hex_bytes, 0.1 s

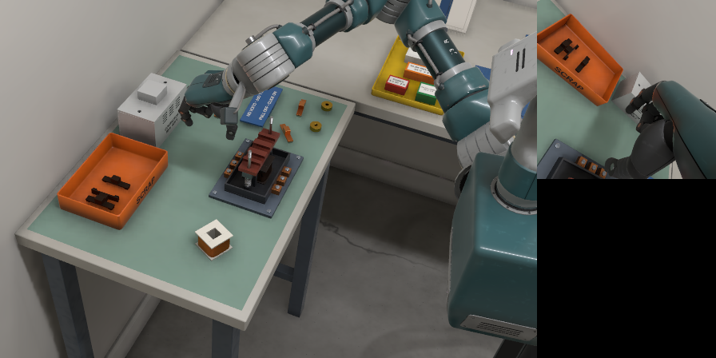R -51 832 954, 6 98 19, -93 -1 37, 45, tips 15 6 124, 15 87 126, 7 44 75, -10 40 66, -22 39 59. Base. Camera 977, 5 71 70, 100 -7 0

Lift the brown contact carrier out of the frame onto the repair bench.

78971883E80080080088B800800800800800800800800800800800800800800800800800800
